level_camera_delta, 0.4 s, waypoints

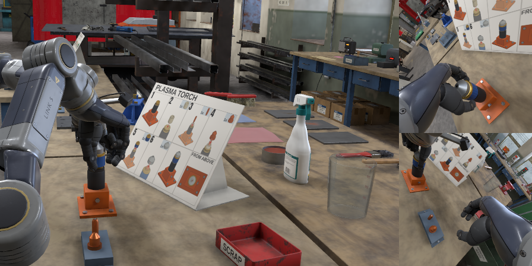R -174 307 961, 3 100 3, 64 -4 77, 31, tips 15 24 124, 24 70 125, 6 70 125, -10 40 66, -21 39 60. L -244 393 1250, 0 100 1, 1 1 -100, 47, tips 15 -16 125, 24 -78 126, 5 -77 126, -10 -41 57, -22 -41 51. Base. Camera 527, 1 25 97, 100 -4 0

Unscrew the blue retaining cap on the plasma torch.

R500500500500500500501t500500500i500500500m500500500r500501500l501500500 L501501501500537500504t500502500i500498500m500497500r500501506l501502507 B500499500
